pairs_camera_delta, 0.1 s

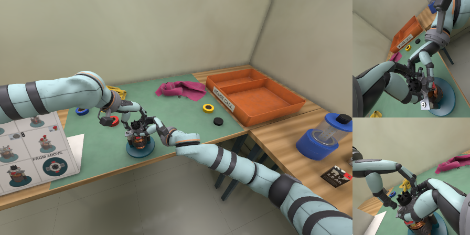R -138 36 529, -97 17 17, 1 -69 73, 28, tips 13 11 104, 13 67 106, 5 37 61. L -143 24 518, -3 73 68, -72 46 -52, 39, tips 13 -13 104, 20 -65 105, 6 -65 105. Base. Camera 507, 2 -73 -69

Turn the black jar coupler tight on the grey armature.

R: position x=+0 y=+0 z=+0 rotation rx=+0.0 ry=+0.0 rz=+0.0 grip=-3 thumb thumb_x=+0 thumb_y=+2 thumb_z=+0 index index_x=+0 index_y=-1 index_z=+0 middle middle_x=+0 middle_y=+0 middle_z=+0 | L: position x=-1 y=-1 z=+0 rotation rx=+0.4 ry=-18.9 rz=-17.8 grip=+1 thumb thumb_x=+0 thumb_y=+0 thumb_z=+0 index index_x=+0 index_y=+0 index_z=+0 middle middle_x=-1 middle_y=+0 middle_z=+0 | base forward=+0 left=+0 turn_left=+0.0
